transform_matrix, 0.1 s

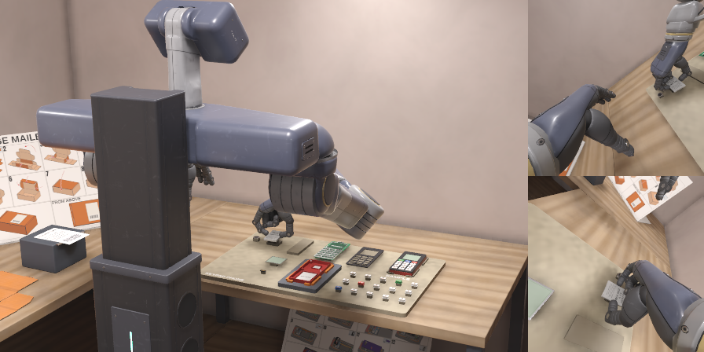R 569 90 30, 0 0 -100, 1 100 0, 19, tips 17 22 107, 17 69 108, 6 44 66, -10 41 60, -21 40 54. L 467 252 161, 26 0 -97, -97 0 -26, 96, tips 15 12 123, 21 -106 124, 4 -106 125, -13 -107 122, -28 -104 102. Base. Camera -1191 -782 760, 86 44 -28, 45 -89 -2
right matrix: -1.000 0.011 -0.001 0.569 0.011 1.000 0.000 0.090 0.001 0.000 -1.000 0.030; gripper: 0.019; thumb: 0.017 0.022 0.107; index: 0.017 0.069 0.108; middle: 0.006 0.044 0.066; ring: -0.010 0.041 0.060; little: -0.021 0.040 0.054
left matrix: 0.003 -0.967 0.255 0.467 -1.000 -0.003 0.000 0.252 0.001 -0.255 -0.967 0.161; gripper: 0.096; thumb: 0.015 0.012 0.123; index: 0.021 -0.106 0.124; middle: 0.004 -0.106 0.125; ring: -0.013 -0.107 0.122; little: -0.028 -0.104 0.102
base: 0.000 0.000 0.000

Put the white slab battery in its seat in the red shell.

right matrix: -1.000 0.012 -0.002 0.548 0.012 1.000 0.000 0.071 0.002 0.000 -1.000 0.045; gripper: 0.015; thumb: 0.016 0.024 0.106; index: 0.017 0.064 0.107; ring: -0.010 0.042 0.058
left matrix: 0.003 -0.967 0.255 0.467 -1.000 -0.003 0.001 0.252 0.000 -0.255 -0.967 0.161
